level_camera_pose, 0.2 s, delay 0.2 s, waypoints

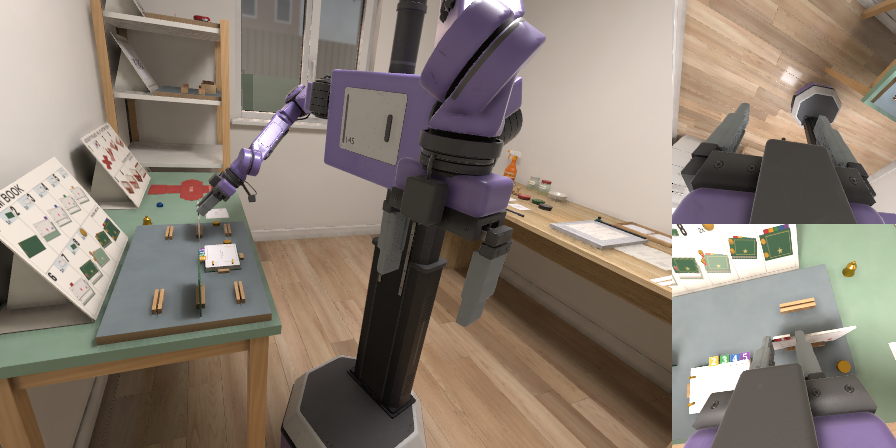R -383 410 1019, -65 73 -24, -34 0 94, 33. L 113 182 305, 0 100 0, -62 0 78, 94. Base. Camera 1294, 4 38 92, 99 -10 0
R404603505435573476466500594033 L528545326500600500438500578094 B500500500

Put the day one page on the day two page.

R404603505436573476466500594033
